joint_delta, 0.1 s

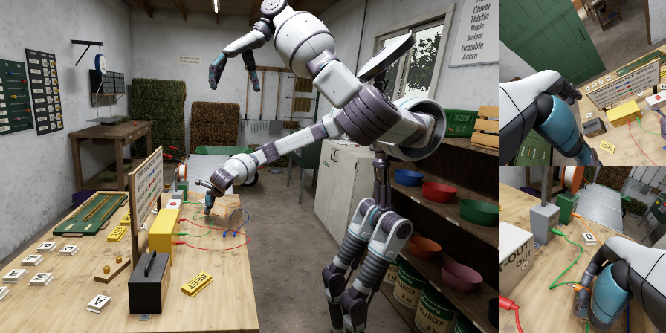R joints 69 27 -73 82 31 -112 148, 755 -203 45, 22 -3 -97, -14 -99 0, 0, tips 25 40 133, 28 65 137, 9 55 79. L joints 108 36 -54 99 67 -109 51, 698 138 655, 0 0 -100, -100 0 0, 119, tips 21 14 152, 30 -130 154, 6 -130 154. Torso joints 544. Base. Camera 867 1074 643, -23 -94 -26, -97 23 6

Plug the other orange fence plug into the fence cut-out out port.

R505493501480499508490500t503527485i507473478m500500500 L500500500499500501499500 B500500500
